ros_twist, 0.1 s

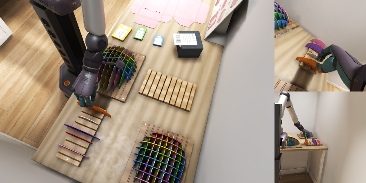R 484 -327 101, 3 -17 -98, 22 -96 17, 8, tips 15 35 124, 24 58 126, 6 59 125, -10 40 66, -22 39 60. Base. Camera 778 -460 754, -23 38 -90, 82 57 3

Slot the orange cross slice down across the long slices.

twist: {linear: {x: 0.002, y: -0.018, z: -0.054}, angular: {x: 0.00, y: 0.00, z: 0.00}}
gripper: {position: 0.009}
thumb: {thumb_x: 0.000, thumb_y: 0.000, thumb_z: 0.000}
index: {index_x: 0.000, index_y: 0.000, index_z: 0.000}
middle: {middle_x: 0.000, middle_y: 0.000, middle_z: 0.000}
ring: {ring_x: 0.000, ring_y: 0.000, ring_z: 0.000}
little: {little_x: 0.000, little_y: 0.000, little_z: 0.000}
cmd_vel: {linear: {x: 0.000, y: 0.000}, angular: {z: 0.00}}
